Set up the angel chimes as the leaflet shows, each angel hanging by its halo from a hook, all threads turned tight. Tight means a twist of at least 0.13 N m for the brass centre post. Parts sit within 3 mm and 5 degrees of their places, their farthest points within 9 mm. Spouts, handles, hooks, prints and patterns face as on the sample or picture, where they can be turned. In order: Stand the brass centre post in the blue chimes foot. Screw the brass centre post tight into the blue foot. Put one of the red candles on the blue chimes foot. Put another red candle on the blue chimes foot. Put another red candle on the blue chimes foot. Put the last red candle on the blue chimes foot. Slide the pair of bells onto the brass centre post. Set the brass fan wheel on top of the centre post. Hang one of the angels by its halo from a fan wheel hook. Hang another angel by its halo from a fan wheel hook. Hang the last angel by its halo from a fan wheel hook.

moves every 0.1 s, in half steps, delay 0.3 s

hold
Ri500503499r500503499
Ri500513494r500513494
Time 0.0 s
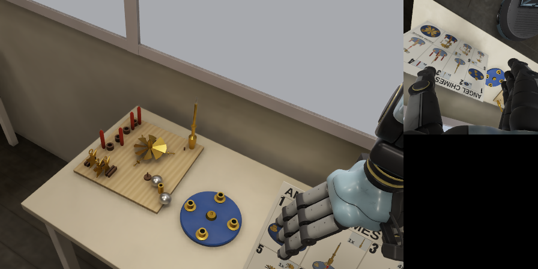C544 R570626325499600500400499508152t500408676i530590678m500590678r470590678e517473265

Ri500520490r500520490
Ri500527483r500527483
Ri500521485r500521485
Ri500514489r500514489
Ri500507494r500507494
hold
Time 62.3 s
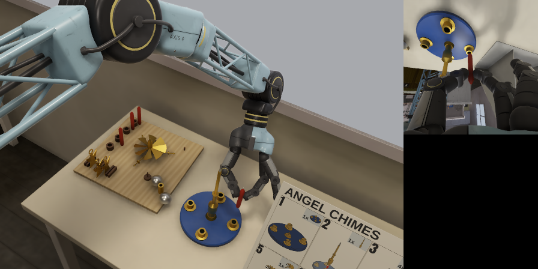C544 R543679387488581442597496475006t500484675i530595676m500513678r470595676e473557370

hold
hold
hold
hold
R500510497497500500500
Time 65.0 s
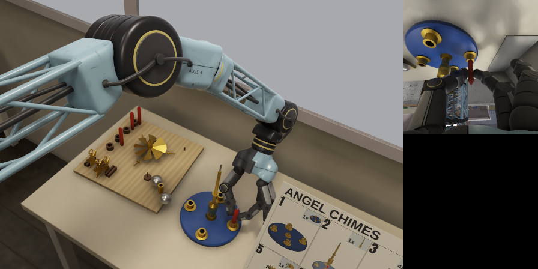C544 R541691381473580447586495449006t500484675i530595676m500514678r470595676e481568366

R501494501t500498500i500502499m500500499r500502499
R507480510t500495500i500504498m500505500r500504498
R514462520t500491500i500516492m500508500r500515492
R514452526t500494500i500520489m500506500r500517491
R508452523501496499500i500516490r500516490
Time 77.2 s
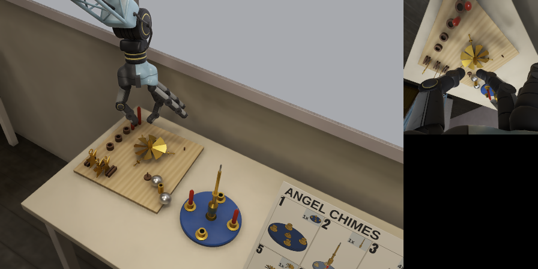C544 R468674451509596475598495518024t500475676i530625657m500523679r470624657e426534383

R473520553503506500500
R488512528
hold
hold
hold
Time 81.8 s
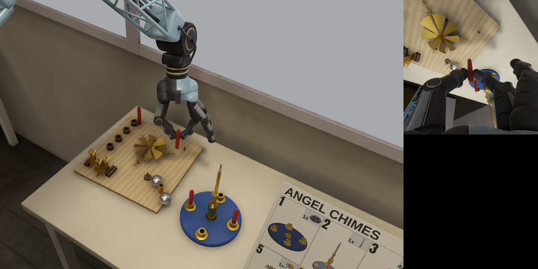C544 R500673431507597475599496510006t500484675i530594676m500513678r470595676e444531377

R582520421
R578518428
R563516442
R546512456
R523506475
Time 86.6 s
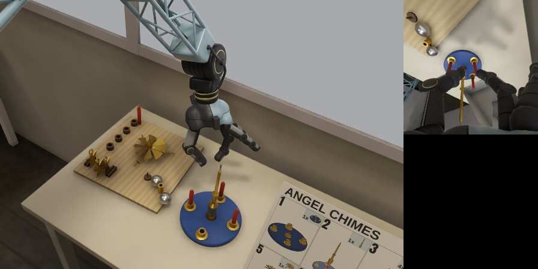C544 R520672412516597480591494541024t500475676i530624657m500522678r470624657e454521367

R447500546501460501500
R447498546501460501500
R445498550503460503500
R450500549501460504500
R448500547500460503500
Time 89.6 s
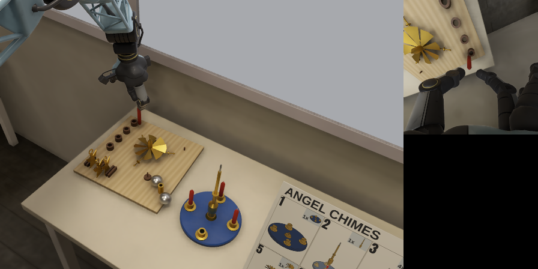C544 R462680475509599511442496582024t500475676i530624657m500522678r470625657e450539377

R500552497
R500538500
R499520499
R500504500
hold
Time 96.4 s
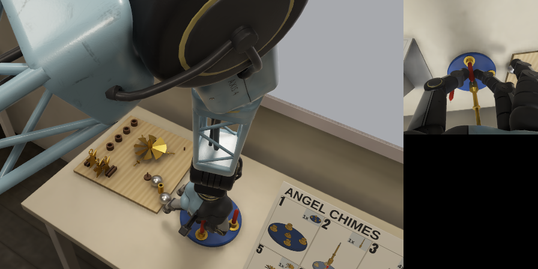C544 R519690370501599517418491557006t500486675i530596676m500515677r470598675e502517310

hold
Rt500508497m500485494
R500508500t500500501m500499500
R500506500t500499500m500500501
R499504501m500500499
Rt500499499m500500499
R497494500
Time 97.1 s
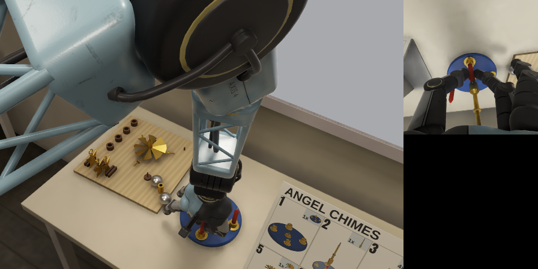C544 R519691370502599517418492557007t500485675i530596676m500516677r470598675e502517311

R499474499t500495500i500502499m500504500r500502499
R500450500t500491500i500514492m500508500r500514492
R497430503500506500500t500490501i500517491m500506501r500516490
R493424510499514501500t500494501i500516490r500514491
R483438517497526503500i500514490r500511492
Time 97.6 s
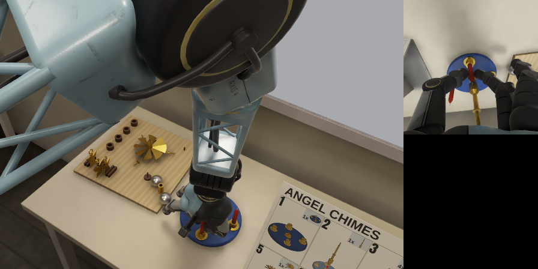C544 R519690370501599517418492557012t500482675i530596676m500518677r470599675e501516310

R477456525497536503500i500512491r500510492
R474476528497540503500
R474488531497542503500i500505496r500505495
R473496529497542503500
R474500531497542503500r500503497
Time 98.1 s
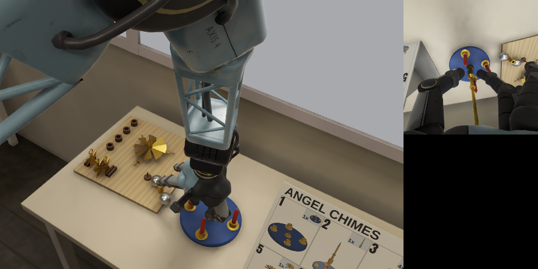C544 R516674373503599515429491569027t500474676i530620661m500524678r470619662e493504309

R474502531497540503500r500503497
R473506529497540503500r500503497
R474506531499542501500r500503497
R471508531499542501500r500503497
R471510531497540503500r500503497
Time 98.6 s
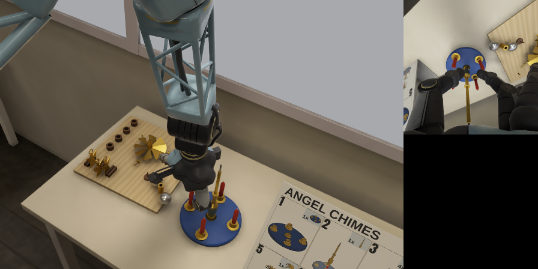C544 R510673380505599511458492591027t500474676i530624657m500524678r470621660e483501323

R473514529499540504500
R475514529499542504500r500503497
R474516531500542503500r500503497
R475518529500540503500r500503497
R474522528500540503500
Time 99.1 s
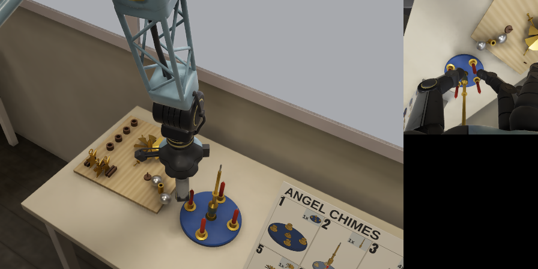C544 R503675387506600507493493600027t500474676i530624657m500524678r470618663e473502336

R477522525500540503500r500505496
R475522526500542503500r500506495
R475524526500542503500r500505496
R477528525501540504500r500505496
R480528525503540503500r500505496
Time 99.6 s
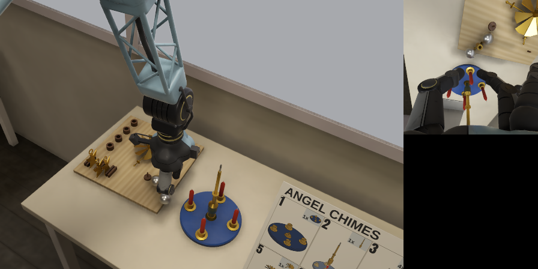C544 R497680395506600505529494595027t500474676i530624657m500524678r470616664e466506348

R481528524503540503500r500505496
R478526524500540503500
R480524522500536503500
R486516514501524501500
Rr500502498
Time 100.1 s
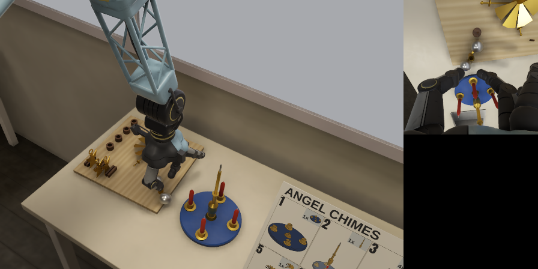C544 R492686400504600504559494581027t500474676i530624657m500524678r470622659e461512357

hold
hold
Rr500503497
R500510500
R500528500
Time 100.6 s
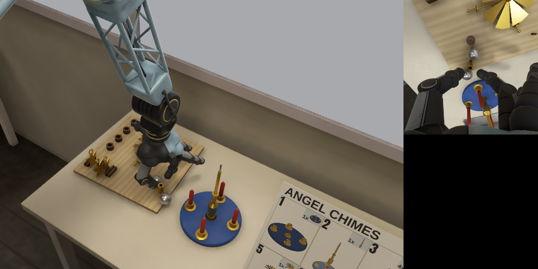C544 R488690404504600503574495567027t500474676i530624657m500524678r470623659e458515361

R499544501
R500550503
R500536500
R500520497
R500504500501500499500
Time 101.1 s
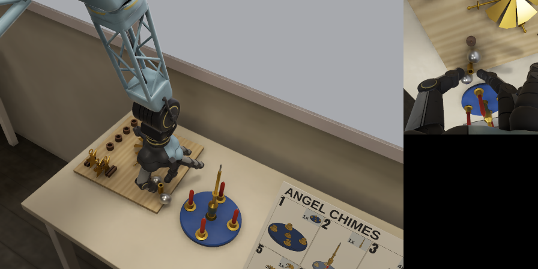C544 R488696404504600503574495567027t500474676i530624657m500524678r470623659e459519363

hold
hold
Rt500501500m500498500r500502498
Rt500504500m500495500
Rm500495500
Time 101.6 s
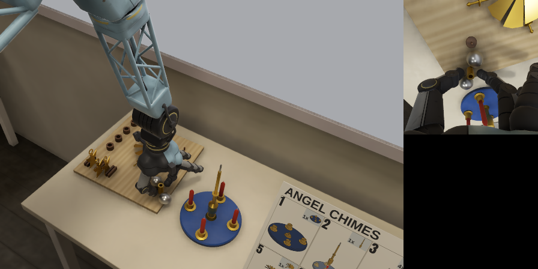C544 R488700404504600504574495567027t500474676i530624657m500524678r470623659e460523365

Rt500504500m500495500
Rt500504500m500495500
Rt500504500m500495500
Rt500504500m500495500
Rt500501500m500496499
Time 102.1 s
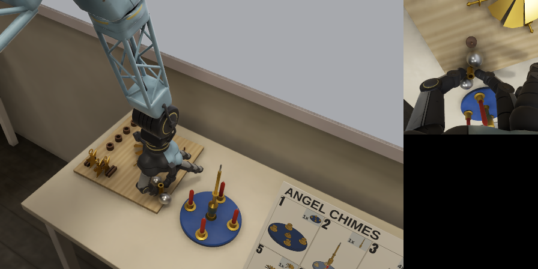C544 R488700404504600504574495567017t500478676i530624657m500518678r470621660e460523365

Rt500506498i500497503m500488495r500500499
Rt500512495i500493506m500481491r500496503
R500496500t500514494i500493506m500479490r500493505
R500478500t500515494i500492506m500479490r500494504
R501454499i500492506m500479491r500497502
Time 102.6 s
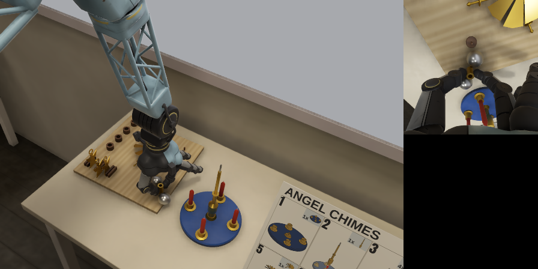C544 R488700404504600504574495567011t500480676i530623659m500514678r470619662e460523365

R506424497t500514495i500492506r500499500
R510406496i500492505
R521394493500502500500i500493505r500502498
R531394489500504500500e493428443
R540394487499506501500i500496502e497432439
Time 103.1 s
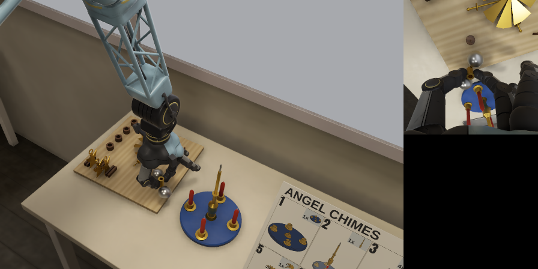C544 R489689404504600504574494567010t500481675i530611668m500514678r470605672e458516362

R543394484499506501500i500501499e496438441
R546394484499508501500e493440443
R546398484500508500500i500498501e491446445
R547404483499508501500
R544410485499506501500
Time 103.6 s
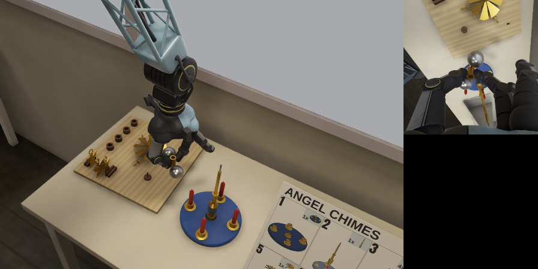C544 R497662401504600504577494564010t500481675i530605672m500514678r470602674e455498348

R536426488i500497502r500506496
R524446491499504499500
R514472495
Ri500500499
hold
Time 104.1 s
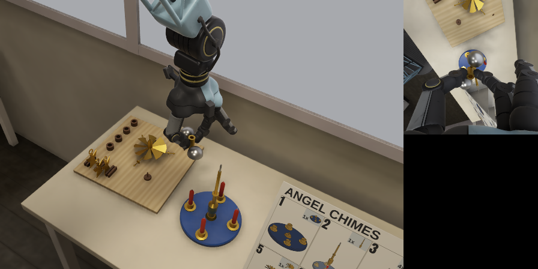C544 R507641397504600504580495560010t500481675i530602674m500514678r470602674e453487335

Ri500500499
Ri500496502
R510500493500498500500i500494503
R530502479500496500500
R552502467501494501500
R563502459501492501500
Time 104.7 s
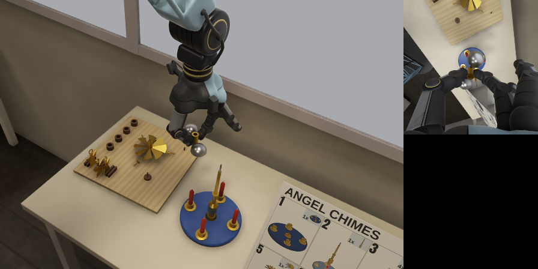C544 R509638397504600503581495559010t500481675i530600674m500514678r470603673e452485334

R563506459501492501500
R554514464500494500500
R537522475
R519530488
R503532497
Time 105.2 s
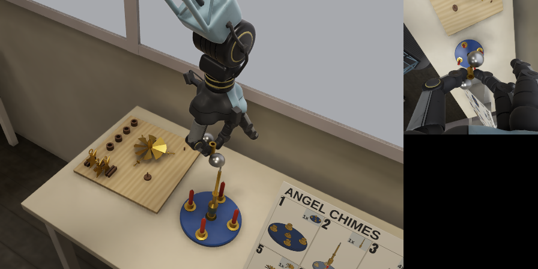C544 R521639389503600504577495563010t500481675i530595676m500514678r470603673e460487329

R499532501
R499528501
R500524500
R499520499
R500518500501498499500
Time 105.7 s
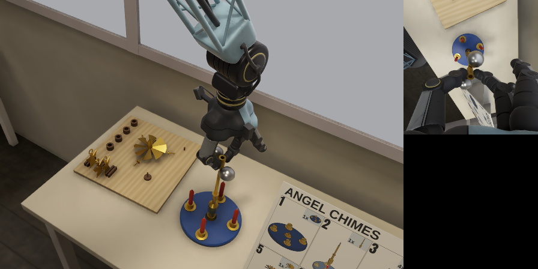C544 R525646386503600504577495564010t500481675i530595676m500514678r470603673e465491330

R500514500
hold
hold
hold
R500520500
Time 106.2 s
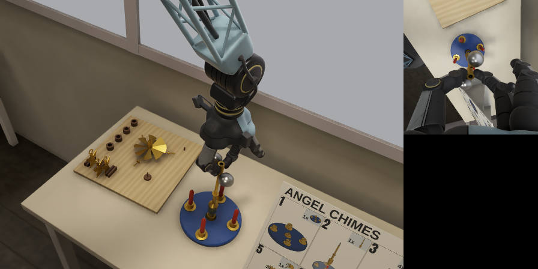C544 R526651386504600504576494565010t500481675i530595676m500514678r470603673e467494332

R500544500
R500564500
R500566500
R500562500
R500558500
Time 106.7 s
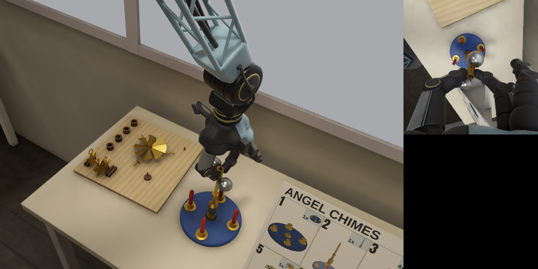C544 R526657386504600504576494565010t500481675i530595676m500514678r470603673e469496333

R500548500
R500532500
R500516500
hold
hold
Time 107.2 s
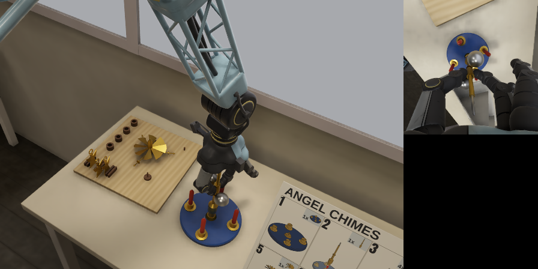C544 R526671386504600504576494565010t500481675i530595676m500514678r470603673e474505338

Rt500510496m500484493r500504498
Rt500503499m500494498r500502499
Rt500499500m500501500r500499500
Rr500498501
Rt500499500
Rm500501500r500497502
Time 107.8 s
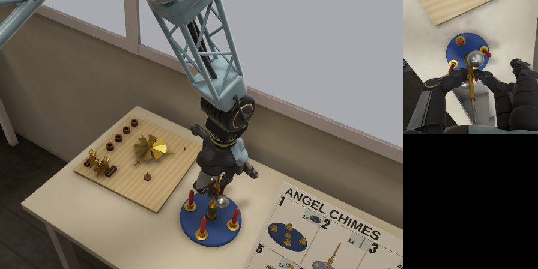C544 R526672386504600504576494565011t500481675i530595676m500515678r470605672e475506339

Rt500497500i500504498m500503500r500501500
Rt500493500i500512494m500509500r500509494
Rt500492500i500517491m500507500r500515490
Rt500496500i500516490r500511492
R499496501t500499500i500513491r500515488
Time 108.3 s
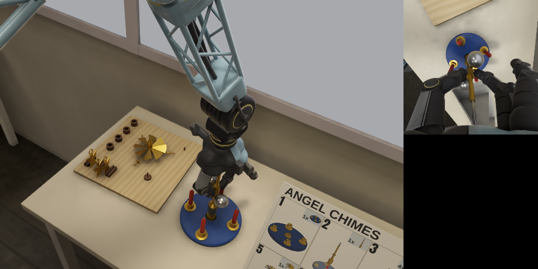C544 R526673386504600504576494565015t500478676i530596676m500517678r470602674e475507339

R499476501t500501500i500510492
R500450500i500509492r500510492
R500416497t500501500r500508493
R500400497i500503497r500509492
R500398500i500506495r500505496
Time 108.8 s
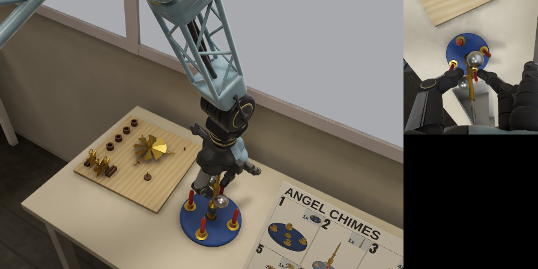C544 R526671386504600504576494565028t500473676i530619662m500524678r470615665e475506339

R499410501499500501500r500505496
R491428511499498501500i500505496
R480446522499492501500i500503497e479474487
R462468542499484501500
R448488558499478501500r500502498
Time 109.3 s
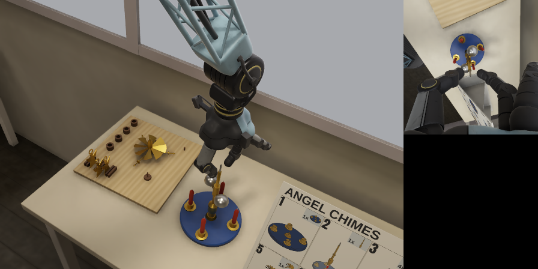C544 R525649386504600505576494565027t500473676i530622660m500524678r470623658e466492331

R433508578500472500500
R426524585500470500500
R425538586500468500500
R426546585500468500500
R426554582500468500500
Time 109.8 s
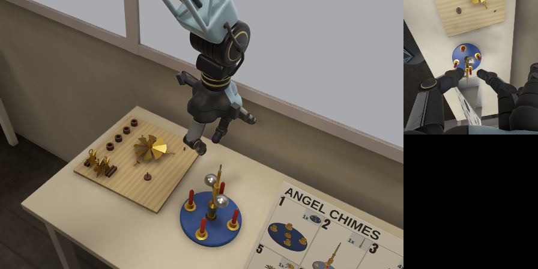C544 R516642397503600505566495575027t500473676i530625657m500524678r470623659e461489333

R429558579500468500500
R433566575500468500500
R436570572501468499500
R439578570501468499500
R442580567501470499500
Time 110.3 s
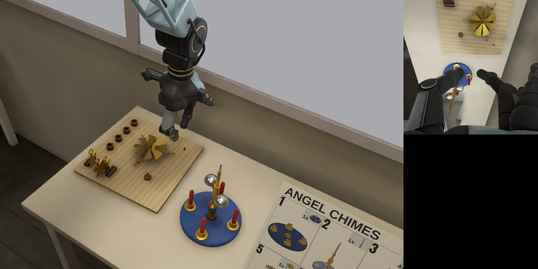C544 R497654418502600504543495590027t500473676i530625657m500524678r470623659e458499347

R446582563501470501500
R451578556501472501500
R460566544503478500500
R470550532501484499500
R484526518501490499500
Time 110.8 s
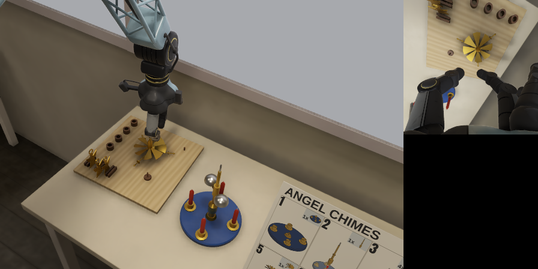C544 R482673435501600504517496598027t500473676i530625657m500524678r470623659e456515362

hold
hold
hold
hold
R500520500
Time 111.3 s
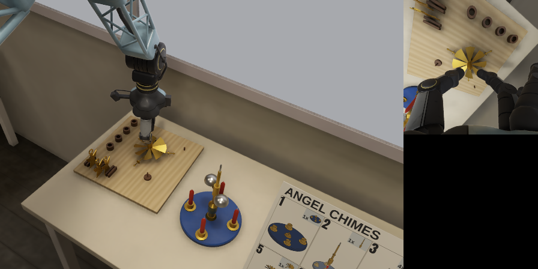C544 R476684443500600505504495600027t500473676i530625657m500524678r470623659e455525368

R500538497
R500552497
R500544500
R500528500
R500510500
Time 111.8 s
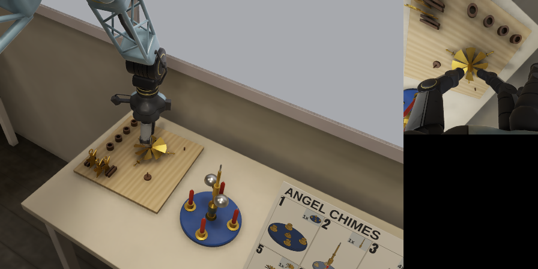C544 R476688442500600505504495600027t500473676i530625657m500524678r470623659e456527369

hold
hold
hold
Rt500503500m500496500r500502498
Rt500505500m500495500
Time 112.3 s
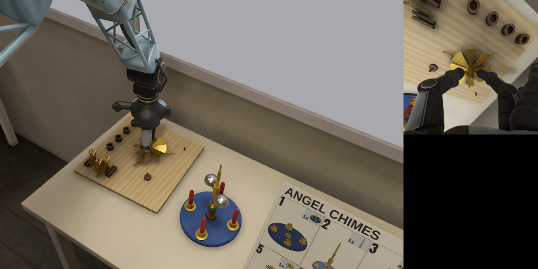C544 R476693442500600505504495600027t500473676i530625657m500524678r470623659e456531371

Rm500495500
Rt500505500m500495500
Rt500504500m500495500
Rt500504500m500495500
Rt500504500m500494499
Rt500502499
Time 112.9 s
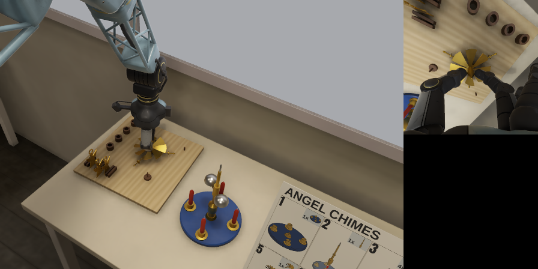C544 R476693442500600505504495600016t500479676i530625657m500518678r470622660e456531371

Rt500507497i500495504m500488495r500499500
Rt500512495i500493506m500480491r500496503
R500486500t500514495i500493506m500479490r500493505
R500464500t500514494i500492506m500479490r500494504
R501438496501508499500i500492506r500496503
R507420487500520500500i500492506
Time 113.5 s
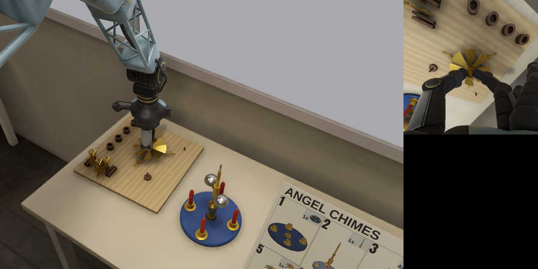C544 R476693442500600505504495600009t500481675i530620661m500514678r470615665e456531371

R513418485500530500500t500513495i500492505r500501499
R516432479500536500500i500492505m500478490
R517450478500540500500i500492505
R517460478499542501500i500492505
R517466478499542501500e489472486
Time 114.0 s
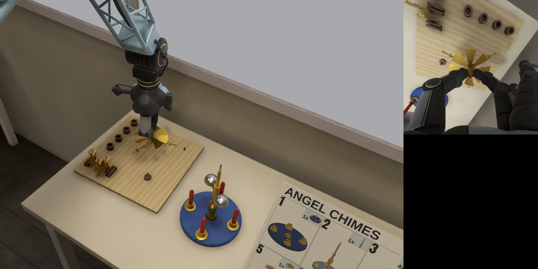C544 R478677440501600506519494598009t500482675i530608670m500514678r470607671e453520366

R517470478500542500500
R519470476500542500500
R517470478500542500500
R516472476499542501500
R516474476500540500500
